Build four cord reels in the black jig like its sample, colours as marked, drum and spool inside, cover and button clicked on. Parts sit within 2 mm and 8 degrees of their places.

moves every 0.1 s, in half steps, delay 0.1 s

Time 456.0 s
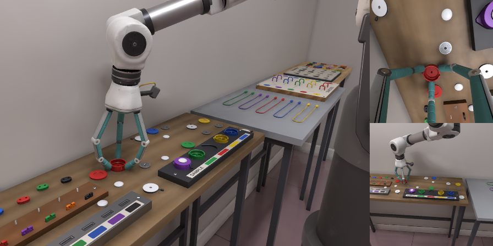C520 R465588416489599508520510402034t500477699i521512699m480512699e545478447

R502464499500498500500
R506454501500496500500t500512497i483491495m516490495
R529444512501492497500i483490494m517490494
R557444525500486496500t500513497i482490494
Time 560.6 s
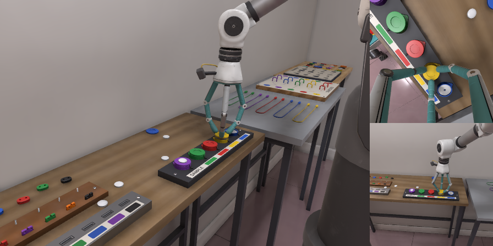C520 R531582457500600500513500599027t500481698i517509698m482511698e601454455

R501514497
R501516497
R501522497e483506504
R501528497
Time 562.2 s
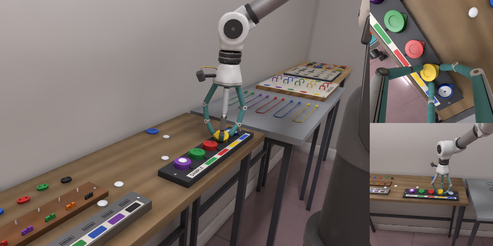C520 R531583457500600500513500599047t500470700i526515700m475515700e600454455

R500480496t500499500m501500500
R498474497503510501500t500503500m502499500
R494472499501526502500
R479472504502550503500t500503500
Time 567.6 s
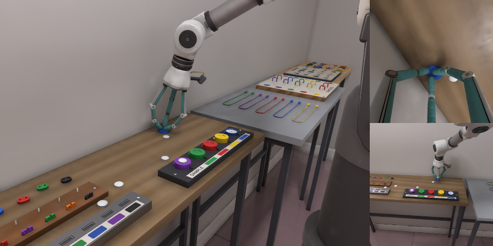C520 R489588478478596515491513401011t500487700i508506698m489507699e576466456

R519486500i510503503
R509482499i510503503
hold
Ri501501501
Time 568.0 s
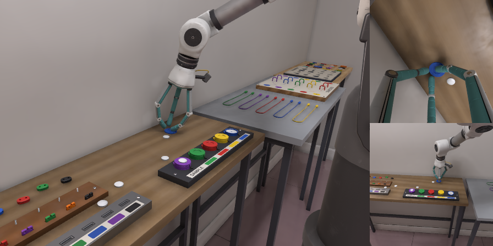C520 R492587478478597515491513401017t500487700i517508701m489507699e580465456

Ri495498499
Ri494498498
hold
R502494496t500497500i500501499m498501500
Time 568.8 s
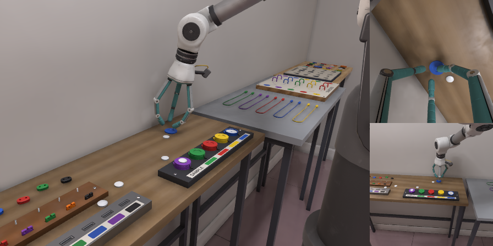C520 R492584478482598513492511401035t500476700i520512700m480512700e580464456

R497468495481500471500
R498490494480500473500e434506498
R498508494484500479500
R500516496
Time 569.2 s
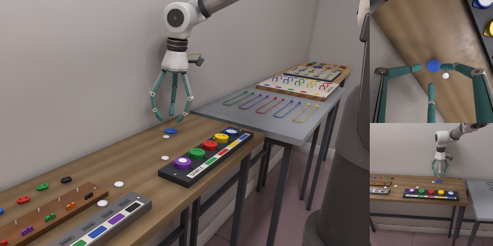C520 R493580477497600502493502400048t500470700i526515700m473515700e573463457

hold
R502506496
hold
hold
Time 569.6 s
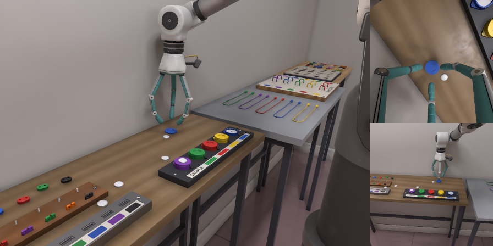C520 R493582477500600500493500400048t500470700i526515700m473515700e568464456

hold
R504506495
R507516493
R507524493
R504526495
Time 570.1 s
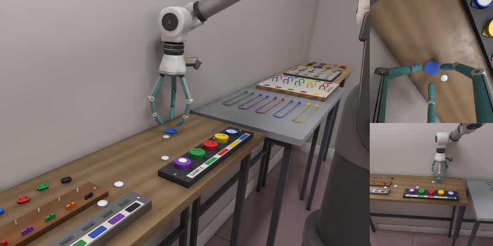C520 R493583477500600500493500400048t500470700i526515700m473515700e568465456

R501526497
R501524497
R501520497
R501514497
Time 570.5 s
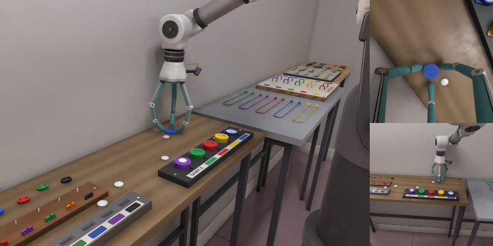C520 R494588476500600500493500400048t500470700i526515700m473515700e567467455

hold
hold
hold
Rt500505500i496497500m504497500
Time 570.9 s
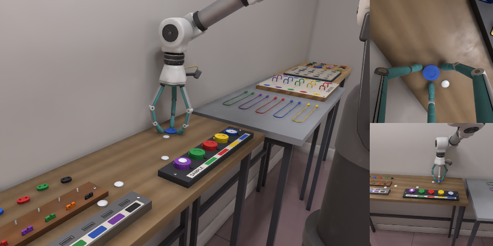C520 R494590476500600500493500400048t500470700i526515699m474515699e566468455

hold
Rt500505500m504498500
Rt500505500i496498500m504498500
Rt500505500i496498500m504498500
Rt500501500i496498500m504498500
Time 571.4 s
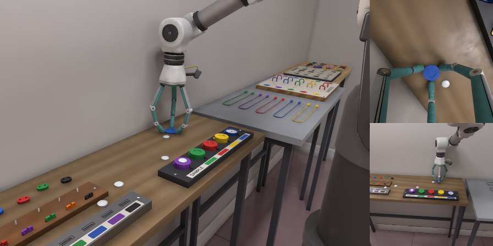C520 R494589477500600500493500400038t500475700i522513699m478513700e566468455

Rt500506498i493496498m506496498
Rt500511496i486492495m513492495
Rt500516495i480489493m519489493
Ri481489494
R502500496t500509498i488493497m511494497
R502500496t500508498i489493497m511494497
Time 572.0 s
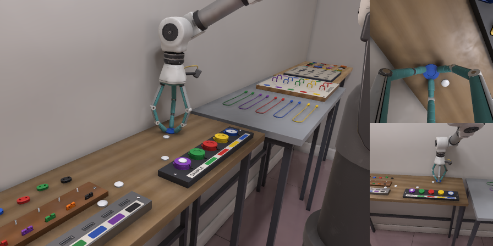C520 R493589476500600500493500400027t500480698i517511698m483509698e566468455

R502494496t500510497i487492496m512494496
R502486496t500511497i486491495m514493495
R504474495t500512497i485490495m515492495
R503458498
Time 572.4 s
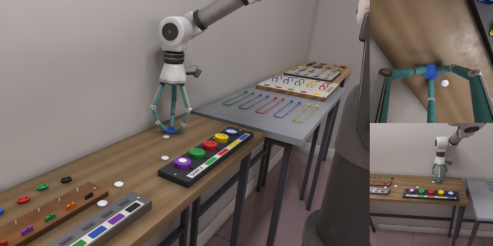C520 R494588476500600500493500400027t500480698i518511698m483509698e567468455

R518446495
R544436491
R577444486
R602460484
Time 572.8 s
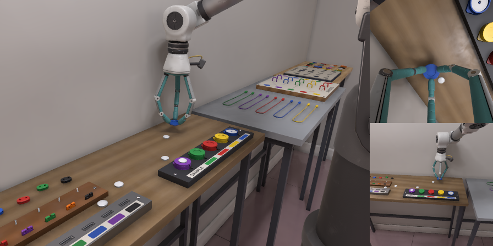C520 R498580476500600500493500400027t500481698i518511698m483509698e572463456

R618482480
R623492480
R626496480
R626496480
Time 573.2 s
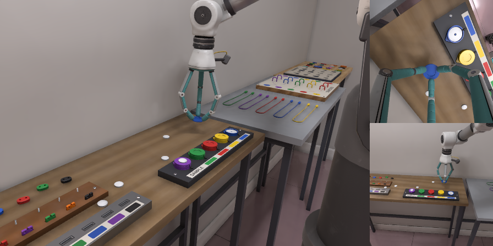C520 R516577474499600500493500400027t500481698i518511698m483509698e589458457

R620498479
R608502482
R583508484
R550514489
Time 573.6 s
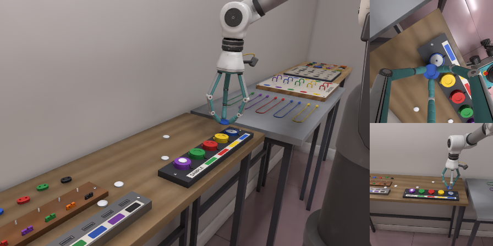C520 R536577471500600500493500400027t500481698i518511698m483509698e606454453

R523514495
hold
hold
hold
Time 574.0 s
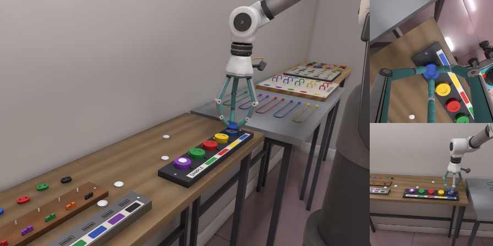C520 R540580470500600500493500400027t500481698i518511698m483509698e610454452

hold
R498506497
R497512495
R497516495
R500514496
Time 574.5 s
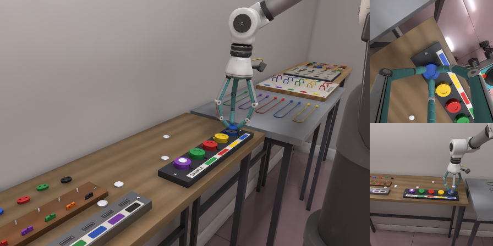C520 R540581470500600500493500400027t500481698i518511698m483509698e609454452

R501512497
R501514497
R501516497
R501522497
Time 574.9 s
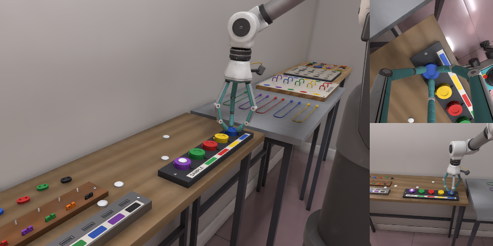C520 R540583470500600500493500400027t500481698i518511698m484510698e608455452

R501526497
R501530497
hold
hold
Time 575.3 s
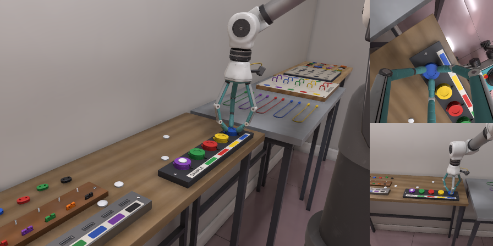C520 R540583470500600500492500400027t500481698i518511698m484510697e608456452

hold
R501522497t500510497i486492496m512492496
R501514497t500502499i494497499m504497499
R501506497t500493502i504502502m494503502
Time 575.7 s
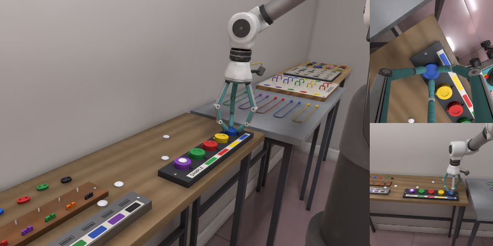C520 R540583470500600500492500400027t500480697i518511697m484510697e607456452

R501500497t500490503i507504503m491505503
R501494497t500489503i509505503m489506503
R502492499t500488503i509506503m493505502
R502488499t500489502i504503500m498501500
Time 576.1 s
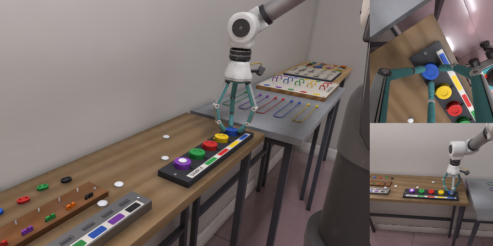C520 R540583470500600500493500400040t500477698i524514699m476514700e608456452

R500480496t500498500i500500499m501500500
R494470487500502500500t500502499i498499499
R486464478498504501500t500503499
R466468455497508502500i499499500e493490504
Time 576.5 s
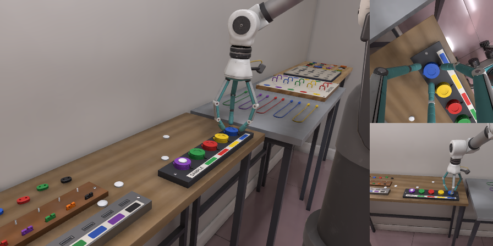C520 R539581470500600500493500400049t500468700i527516699m474515700e609455452

R445476431495510503500t500501500
R426486408493514504500t500501500
R416494392492514505500
R412498386491516504500
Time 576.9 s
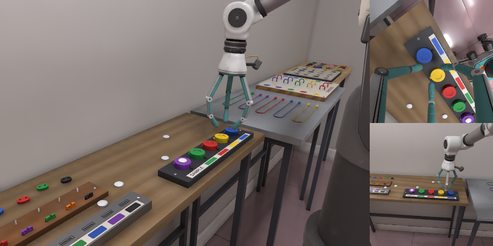C520 R532577461498600498487497401047t500470699i526515699m474515700e606454453

R410498384491516504500
R408496383491518504500
R406496385491518504500e422522512
R408498383491516504500e418522510
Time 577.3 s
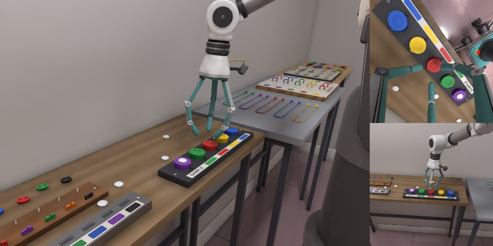C520 R517577442495600493478492403047t500470699i526515699m474515700e596458455

R409498385491516504500e413524506
R409498385489516505500e416526502
R408498383489518505500
R409498385489518505500
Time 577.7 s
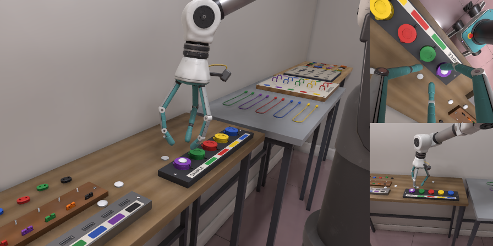C520 R501577423492599488469486406047t500470699i526515699m474515700e581462457

R408498383491516504500
R409498385491516504500
R408498383491516504500e405534478
R409498385489516505500e403532472
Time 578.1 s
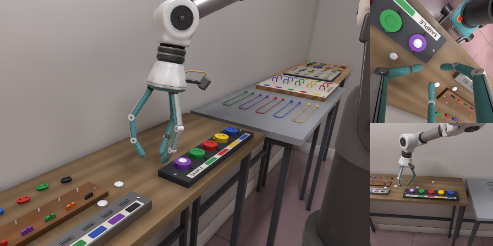C520 R486577405489598483461480410047t500470699i526515699m474515700e564468455

R409498385489516505500
R409498385489516502500
R412500386489516502500
R422504398489516502500
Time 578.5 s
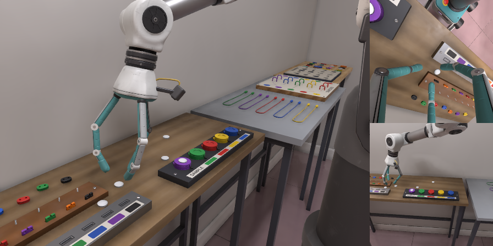C520 R470577386485597478453474416047t500470699i526515699m474515700e548474449

R434508417492512503500
R460512445494508502500e461520473
R481516471
R495512492
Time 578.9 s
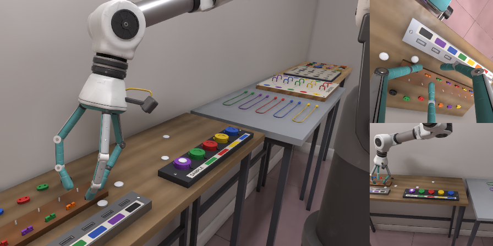C520 R459578371483595475447470421047t500470699i526515699m474515700e535479442

R501508497
hold
R501500497
hold
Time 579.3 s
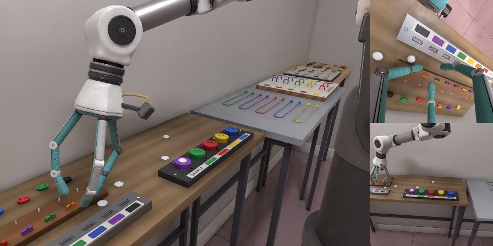C520 R458580370483595474447469421047t500470699i526515699m474515700e535480442

hold
R501500497t500494500i505503500m495503500
Rt500489500i510506500m490505500
R501502497t500485500i513508500m486508500
R501502497
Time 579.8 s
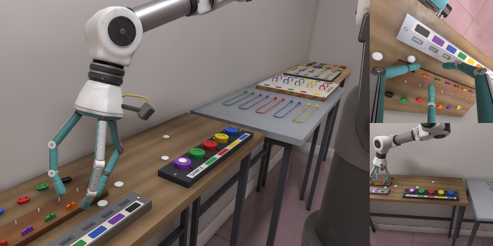C520 R458580370483595474447469421063t500461699i533519699m467519700e535480442

R502504499i505503500
R502504499
R502508499
R501512497
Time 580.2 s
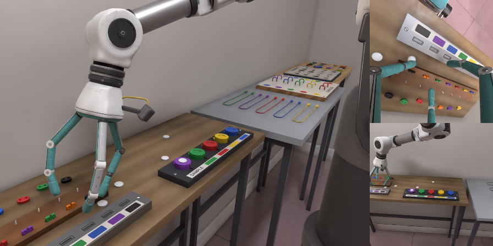C520 R458581370483595474447469421080t500454699i540523699m460523700e535480441

R501516497
R501518497
R501516497
R501514497
